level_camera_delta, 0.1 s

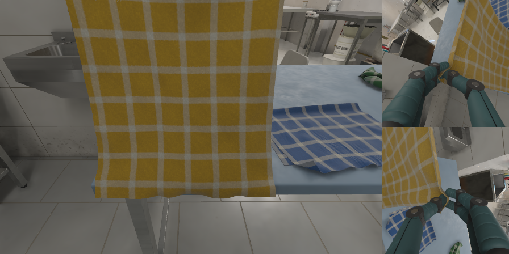R 114 -117 325, -31 65 69, 13 -69 71, 0, tips 0 -3 146, 12 8 148, -12 5 147. L -158 -116 328, 51 56 66, 21 66 -72, 0, tips 0 0 144, 12 -1 147, -12 -4 147. Base. Head 0 34. Camera 1065, 0 56 83, 100 0 0

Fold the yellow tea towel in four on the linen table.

R500510518501500500501t500526483i500478489m500480489 L500509519501499500500t500478486i500520488m500520489 B500500500
